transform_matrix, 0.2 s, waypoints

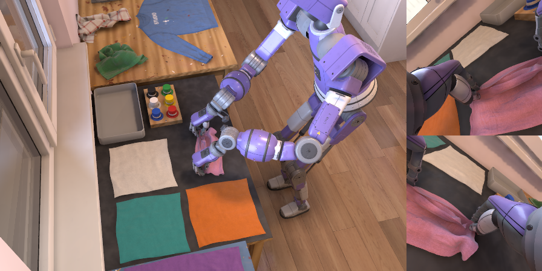R 541 -11 1, -4 0 -100, 98 -21 -4, 0, tips 16 44 124, 21 59 126, 5 59 125, -13 54 122. L 588 167 0, -1 0 -100, -99 12 1, 0, tips 15 -34 124, 21 -49 125, 3 -48 126, -13 -47 122. Base. Camera 840 1077 1392, -17 -60 -78, -96 28 -1
right matrix: 0.213 0.976 -0.037 0.541 0.977 -0.213 0.004 -0.011 -0.004 -0.037 -0.999 0.001; gripper: 0.000; thumb: 0.016 0.044 0.124; index: 0.021 0.059 0.126; middle: 0.005 0.059 0.125; ring: -0.013 0.054 0.122
left matrix: -0.121 -0.993 -0.010 0.588 -0.993 0.121 0.001 0.167 0.000 0.010 -1.000 0.000; gripper: 0.000; thumb: 0.015 -0.034 0.124; index: 0.021 -0.049 0.125; middle: 0.003 -0.048 0.126; ring: -0.013 -0.047 0.122
base: 0.000 0.000 0.000

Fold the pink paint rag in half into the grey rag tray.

right matrix: 0.213 0.976 -0.043 0.541 0.977 -0.213 0.004 -0.011 -0.005 -0.043 -0.999 -0.002; thumb: 0.021 0.084 0.098; index: 0.020 0.034 0.113; middle: 0.005 0.048 0.120; ring: -0.013 0.053 0.122
left matrix: -0.119 -0.993 -0.015 0.587 -0.993 0.119 0.003 0.169 -0.001 0.015 -1.000 -0.002; thumb: 0.021 -0.076 0.101; index: 0.018 -0.023 0.110; middle: 0.006 -0.034 0.117
